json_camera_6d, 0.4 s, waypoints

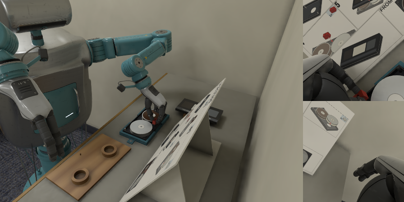R -232 81 481, -5 85 53, 70 40 -59, 96, tips 15 -12 123, 21 106 124, 4 106 125. L 15 70 865, -2 85 53, -89 -25 37, 2, tips 16 -35 124, 17 -58 126, 6 -45 63. Base. Camera 1416, 5 -85 -53
{"right": {"position": [-0.232, 0.081, 0.481], "rotation": [0.710, -0.343, 0.615, 0.702, 0.404, -0.586], "gripper": 0.096, "thumb": [0.015, -0.012, 0.123], "index": [0.021, 0.106, 0.124], "middle": [0.004, 0.106, 0.125]}, "left": {"position": [0.015, 0.070, 0.865], "rotation": [-0.451, 0.469, -0.759, -0.892, -0.255, 0.373], "gripper": 0.002, "thumb": [0.016, -0.035, 0.124], "index": [0.017, -0.058, 0.126], "middle": [0.006, -0.045, 0.063]}, "base": [0.000, 0.000, 0.000]}

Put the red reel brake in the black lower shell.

{"right": {"position": [-0.232, 0.081, 0.481], "rotation": [0.710, -0.343, 0.615, 0.702, 0.404, -0.586], "gripper": 0.096, "thumb": [0.015, -0.012, 0.123], "index": [0.021, 0.106, 0.124], "middle": [0.004, 0.106, 0.125]}, "left": {"position": [0.014, 0.078, 0.870], "rotation": [-0.437, 0.482, -0.760, -0.900, -0.238, 0.366], "gripper": 0.000, "thumb": [0.017, -0.043, 0.122], "index": [0.018, -0.050, 0.123], "middle": [0.006, -0.045, 0.063]}, "base": [0.000, 0.000, 0.000]}
